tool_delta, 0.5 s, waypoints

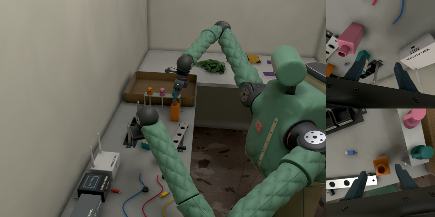R 75 795 1514, -21 98 4, 22 0 98, 63. L -88 794 1080, -14 90 41, -94 0 -33, 63. Camera 948, 0 50 87, 100 0 0

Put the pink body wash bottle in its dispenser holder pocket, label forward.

R500500500500500500501 L475414500504501508501
